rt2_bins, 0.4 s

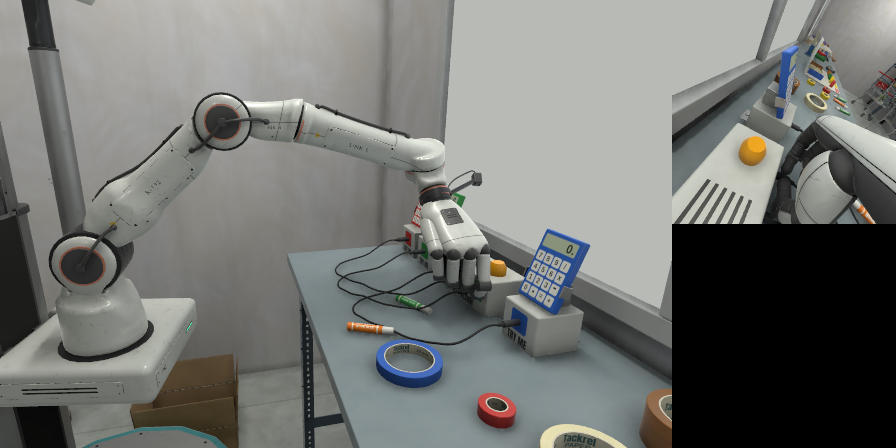R 784 -13 37, 12 2 -99, 14 -99 0, 0, tips 23 52 154, 26 82 156, 9 64 89, -14 61 80, -31 59 72. Base. Camera 493 -757 401, 4 96 -27, 100 -4 0

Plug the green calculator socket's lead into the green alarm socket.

0 96 122 160 128 128 128 227 129 122 129 127 135 128 128 126 139 128 126 136 128 126 133 128 128 128
